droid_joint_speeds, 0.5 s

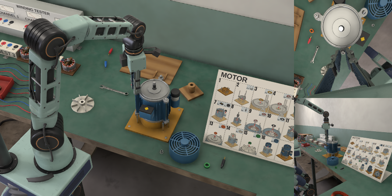R joints 50 6 35 114 -3 61 27, 400 -112 207, 0 0 -100, -65 -76 -1, 16. Torso joints 296. Camera -557 -752 1358, 58 36 -73, 51 -86 -2

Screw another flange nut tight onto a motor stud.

[0.20, 0.03, 0.22, -0.01, -0.04, 0.01, -2.19, 0.88, 0.000]
